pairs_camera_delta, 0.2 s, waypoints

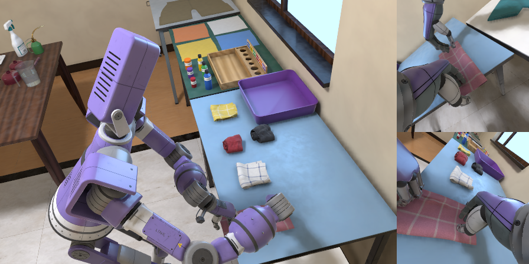R 269 314 1226, 12 77 63, 10 -64 76, 15, tips 15 32 124, 21 63 126, 4 62 125, -13 62 122. L 98 354 1248, 1 76 65, -99 11 -11, 36, tips 15 -22 125, 21 -74 126, 4 -72 125, -13 -73 122. Base. Camera 1876, -13 -74 -66

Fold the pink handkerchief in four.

R: position x=+1 y=+2 z=-20 rotation rx=+0.2 ry=+0.0 rz=-0.3 grip=+2 thumb thumb_x=+0 thumb_y=-2 thumb_z=+0 index index_x=+0 index_y=+0 index_z=+0 middle middle_x=+0 middle_y=+1 middle_z=+0 ring ring_x=+0 ring_y=+2 ring_z=+0 | L: position x=-2 y=+3 z=+1 rotation rx=+1.0 ry=+3.6 rz=-4.3 grip=+4 thumb thumb_x=+0 thumb_y=+3 thumb_z=+0 index index_x=+0 index_y=-2 index_z=+0 middle middle_x=+0 middle_y=-1 middle_z=+0 ring ring_x=+0 ring_y=-1 ring_z=+0 | base forward=+0 left=+0 turn_left=+0.0
